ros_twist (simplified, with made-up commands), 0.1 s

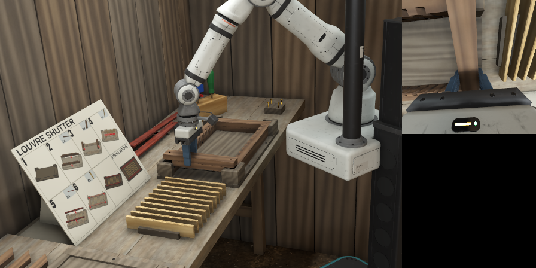R 290 481 66, 3 1 -100, -56 83 -1, 39. Base. Camera -1087 1289 769, 79 -49 -36, -55 -83 -7

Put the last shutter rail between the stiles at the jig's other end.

twist: {linear: {x: 0.004, y: 0.003, z: -0.008}, angular: {x: 0.02, y: -0.04, z: 0.00}}
gripper: {position: 0.029}
cmd_vel: {linear: {x: 0.000, y: 0.000}, angular: {z: 0.00}}
